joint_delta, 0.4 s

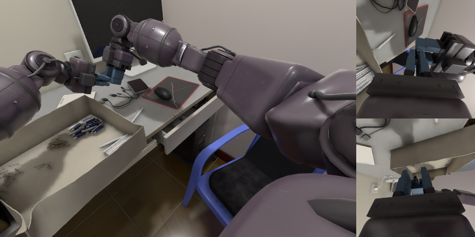R joints 92 54 -35 64 97 -95 108, 843 -242 165, -8 52 -85, -99 -15 1, 26. L joints 107 20 -53 54 -80 48 -131, 837 -209 177, 11 -84 -53, 9 -52 85, 8. Torso joints 98. Camera 298 -57 443, 55 -51 -67, -68 -73 0

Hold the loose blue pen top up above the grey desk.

R495503502498500500492500 L496540500556497507530492
